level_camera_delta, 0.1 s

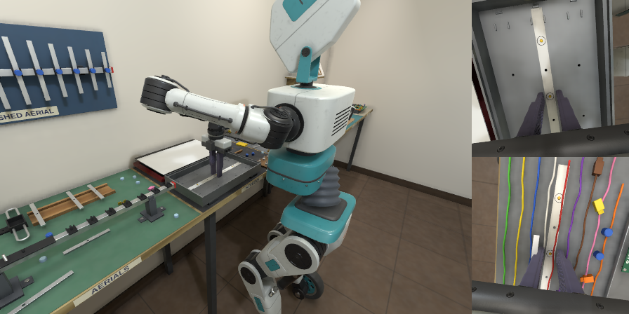R 434 494 1433, 0 100 1, -77 0 64, 26. L -71 474 842, 0 100 0, 77 0 -64, 25. Base. Camera 1306, 1 42 91, 100 -3 0

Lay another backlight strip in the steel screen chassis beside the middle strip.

R500501500500500500474 L500501500500500500501 B500500500
